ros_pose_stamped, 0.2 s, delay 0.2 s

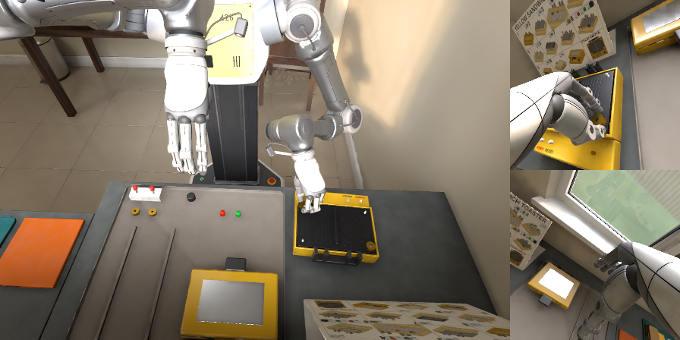R 561 38 443, 0 0 -100, 100 0 0, 104, tips 9 -10 133, 25 112 135, 7 113 135, -11 113 131. L 440 272 69, 0 0 -100, -89 -46 0, 19, tips 16 -33 135, 26 -67 136, 7 -68 136, -11 -44 71. Base. Camera 949 150 836, -64 -3 -77, -4 100 0
right_pose: {position: {x: 0.5612, y: 0.0375, z: 0.4426}, orientation: {x: -0.707, y: -0.707, z: 0.001, w: 0.000}}
right_gripper: {position: 0.1037}
right_thumb: {thumb_x: 0.0088, thumb_y: -0.0100, thumb_z: 0.1331}
right_index: {index_x: 0.0249, index_y: 0.1122, index_z: 0.1349}
right_middle: {middle_x: 0.0065, middle_y: 0.1127, middle_z: 0.1353}
right_ring: {ring_x: -0.0114, ring_y: 0.1131, ring_z: 0.1313}
left_pose: {position: {x: 0.4396, y: 0.2725, z: 0.0692}, orientation: {x: -0.856, y: 0.518, z: -0.002, w: 0.001}}
left_gripper: {position: 0.0186}
left_thumb: {thumb_x: 0.0155, thumb_y: -0.0326, thumb_z: 0.1348}
left_index: {index_x: 0.0259, index_y: -0.0671, index_z: 0.1360}
left_middle: {middle_x: 0.0071, middle_y: -0.0677, middle_z: 0.1364}
left_ring: {ring_x: -0.0105, ring_y: -0.0435, ring_z: 0.0713}
base: {forward: 0.0000, left: 0.0000, turn_left: 0.000}

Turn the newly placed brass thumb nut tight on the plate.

right_pose: {position: {x: 0.5611, y: 0.0381, z: 0.4426}, orientation: {x: -0.707, y: -0.707, z: 0.001, w: 0.000}}
left_pose: {position: {x: 0.4390, y: 0.2726, z: 0.0676}, orientation: {x: -0.856, y: 0.517, z: -0.002, w: 0.001}}
left_gripper: {position: 0.0026}
left_thumb: {thumb_x: 0.0165, thumb_y: -0.0396, thumb_z: 0.1328}
left_index: {index_x: 0.0249, index_y: -0.0641, index_z: 0.1350}
left_middle: {middle_x: 0.0071, middle_y: -0.0647, middle_z: 0.1344}
left_ring: {ring_x: -0.0105, ring_y: -0.0436, ring_z: 0.0673}
base: {forward: -0.0001, left: -0.0001, turn_left: 0.000}
